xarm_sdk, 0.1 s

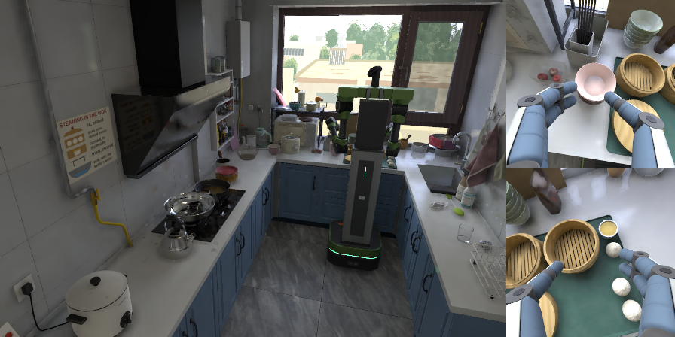R 561 -214 425, 59 -11 -80, -23 -97 -4, 82, tips 0 -50 146, 12 49 147, -12 50 147. L 497 268 466, 69 4 -72, 7 -100 0, 40, tips 0 29 146, 12 -28 147, -12 -28 147. Base. Camera -2898 259 1437, 90 23 -38, 25 -97 0
right.set_servo_cartesian([561.4, -214.2, 425.0, -177.3, -36.7, -15.0])
right.set_gripper_position(554)
right.move_thumb(0.0, -49.6, 145.8)
right.move_index(11.5, 49.4, 146.5)
right.move_middle(-11.5, 50.0, 146.8)
left.set_servo_cartesian([497.4, 268.0, 465.7, 180.0, -43.9, 3.8])
left.set_gripper_position(268)
left.move_thumb(0.0, 29.0, 145.5)
left.move_index(11.5, -27.7, 146.6)
left.move_middle(-11.5, -27.9, 146.7)
base.move(0.0, 0.0, 0.0)

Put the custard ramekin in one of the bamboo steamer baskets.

right.set_servo_cartesian([598.8, -239.3, 401.6, -177.0, -31.0, -26.1])
right.set_gripper_position(591)
right.move_thumb(0.0, -53.0, 146.0)
right.move_index(11.5, 51.8, 145.9)
right.move_middle(-11.5, 51.7, 147.0)
left.set_servo_cartesian([497.1, 268.0, 465.6, 180.0, -44.0, 3.7])
left.set_gripper_position(270)
left.move_thumb(0.0, 28.7, 145.3)
left.move_index(11.5, -27.4, 146.3)
left.move_middle(-11.5, -27.6, 146.4)
base.move(-0.1, 0.0, 0.0)
